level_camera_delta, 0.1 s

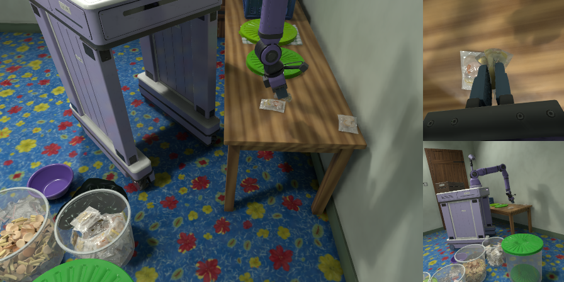R 272 652 922, 41 91 1, -1 2 -100, 10. Camera 1275, 1 70 71, 100 -1 0

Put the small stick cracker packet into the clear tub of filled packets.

R449497479501515501497
